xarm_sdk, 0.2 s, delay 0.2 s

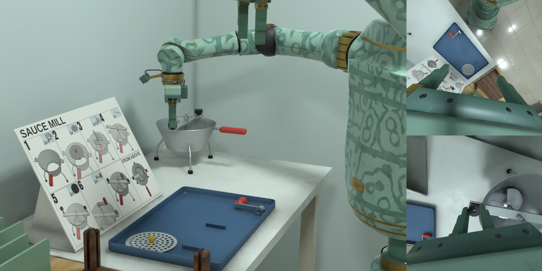R 482 -558 159, 0 0 -100, -17 -99 0, 25. L 410 -35 472, 0 0 -100, 0 100 0, 110. Base. Camera 841 1307 612, -23 -94 -25, -97 23 1
right.set_servo_cartesian([481.9, -558.0, 159.2, -179.8, 0.0, -9.7])
right.set_gripper_position(194)
left.set_servo_cartesian([410.5, -34.8, 471.6, 180.0, 0.0, -180.0])
left.set_gripper_position(850)
base.move(0.0, 0.0, 0.0)

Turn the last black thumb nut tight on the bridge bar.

right.set_servo_cartesian([481.4, -558.1, 159.5, -179.9, 0.0, -23.8])
right.set_gripper_position(3)
left.set_servo_cartesian([410.4, -34.7, 471.7, 180.0, 0.0, -180.0])
